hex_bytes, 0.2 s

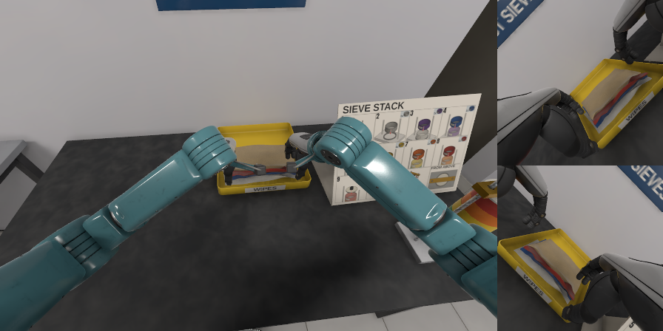R 125 431 388, -2 100 8, -18 -8 98, 56, tips 15 12 124, 21 83 126, 4 83 125. L -51 430 370, 0 100 9, 3 9 -100, 56, tips 15 -12 125, 21 -82 126, 4 -83 125. Base. Head 0 48. Camera 1353, 0 74 67, 100 0 0

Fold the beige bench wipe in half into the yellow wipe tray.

8277817C77FE7F681818F8067878028008798037FF8988017AF8707C180180180E18F80687980280077B802800768801800800800800800
